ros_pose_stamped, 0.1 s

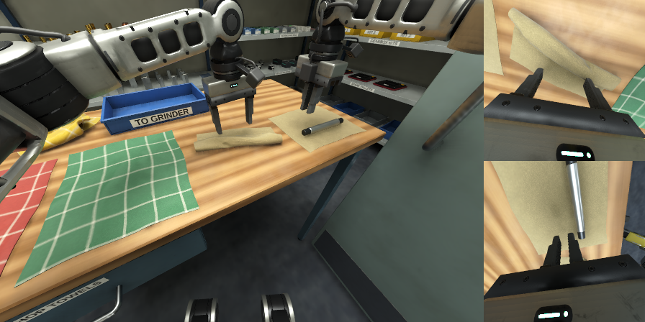R 558 -216 917, 0 0 -100, -91 -41 0, 15. L 508 -3 898, 4 -7 -100, -41 91 -8, 79. Base. Head -3 43. Camera 123 -4 1120, 73 -4 -68, -5 -100 0
right_pose: {position: {x: 0.5579, y: -0.2156, z: 0.9171}, orientation: {x: -0.840, y: 0.543, z: -0.001, w: 0.000}}
right_gripper: {position: 0.0152}
left_pose: {position: {x: 0.5080, y: -0.0028, z: 0.8983}, orientation: {x: -0.209, y: 0.977, z: -0.038, w: 0.011}}
left_gripper: {position: 0.0789}
base: {forward: 0.0000, left: 0.0000, turn_left: 0.000}
head: {pan: -0.050, tilt: 0.751}

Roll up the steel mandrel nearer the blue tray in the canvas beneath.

right_pose: {position: {x: 0.5579, y: -0.2156, z: 0.9170}, orientation: {x: -0.840, y: 0.543, z: -0.001, w: 0.000}}
left_pose: {position: {x: 0.5080, y: -0.0029, z: 0.8986}, orientation: {x: -0.209, y: 0.977, z: -0.038, w: 0.011}}
base: {forward: -0.0001, left: 0.0000, turn_left: 0.000}
head: {pan: -0.047, tilt: 0.751}
